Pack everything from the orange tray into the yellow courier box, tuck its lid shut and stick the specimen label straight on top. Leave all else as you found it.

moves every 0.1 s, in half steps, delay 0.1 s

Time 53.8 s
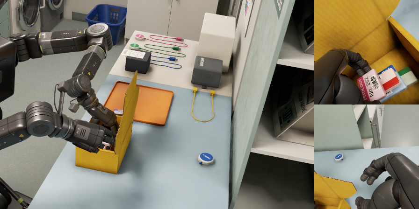C531 R479684507524567570595500467030t515524624i523569625m507570625r490540566l479539559e374689477 L480730566502600500402502519053t515490624i524422625m506422625r490458556l478458551e465667648

L498496502500498500500t499501500i500498500m500498500
L496474502t499501500i500498499m500498499
L496446504t500502500i500497500m500497500
L498418514498502500500t500504500i500493500m500493500r500500503l500501503
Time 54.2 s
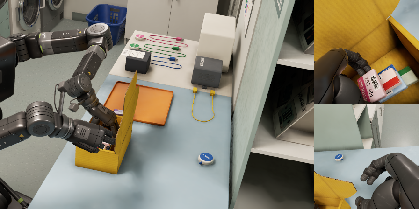C531 R479684507524567570595500467030t515524624i523569625m507570625r490540566l479539559e374689477 L480729566502600500402502519058t515492624i524420625m506420625r490458556l478458551e465666649

L499410532500508500500t500502500r500501504e487460546
L507430566500514500500t499500500r500502508l501502506e487476582
L514462595500522500500t500499500l500501504e484500614
L520486613500524500500l500500503e478518633
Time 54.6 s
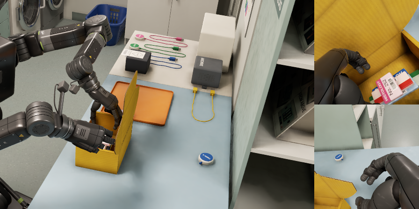C531 R479684507524567570595500467030t515524624i523569625m507570625r490540566l479539559e374689477 L480714571502600500403502524067t515495624i524413625m507413625r490459561l478460554e463660657

L520494615500526500500r500500502l500500502e468526632
L520494615500526500500r500500502
L520496613500528500500
L520500611500534500500l501500501
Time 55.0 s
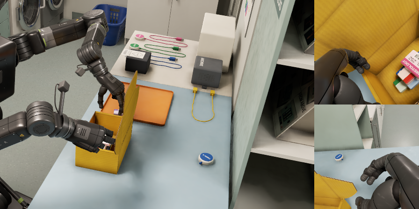C531 R480684507524567570595500467030t515524624i523569625m507570625r490540566l479539559e374689477 L485712594502600499408503540066t515494624i524413625m507413625r490460565l478460558e457665684

L522508608500544500500
L525518598500554500500
L525528584502562500500l500501501
L523534566502566500500
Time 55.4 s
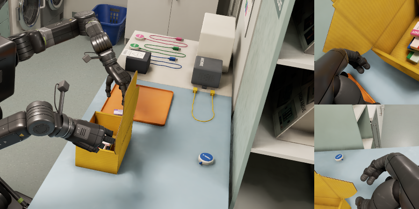C531 R479684507524567570595500467030t515524624i523569625m507570625r490540566l479539559e374689477 L489714614502600498423503564066t515494624i524413625m506413625r490460566l479460559e444675706

L522536554500568500500
L521538544500568500500
L518540538500568498500
L516544533500564498500e515502488
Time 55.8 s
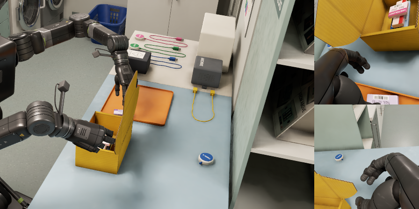C531 R480684507524567570594500467030t515524624i523569625m507570625r490540566l479539559e374689477 L494721626500600498459502591066t515494624i524413625m506413625r490460566l478461560e439681711

L515550531500560498500
L510548521500542498500
L503544512502524500500
L498524504
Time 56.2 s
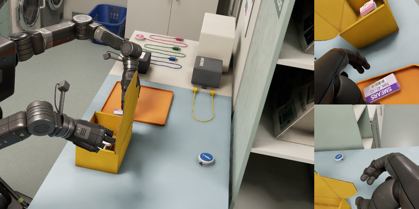C531 R480684507524567570594500467030t515524624i523569625m507570625r490540566l479539559e374688477 L497731632500600497496503600066t515494624i524413625m506413625r490460566l478461560e442682709

L498508500
hold
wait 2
L498496498500502500500t500494500i500506500m500505500
L498500498t500489500
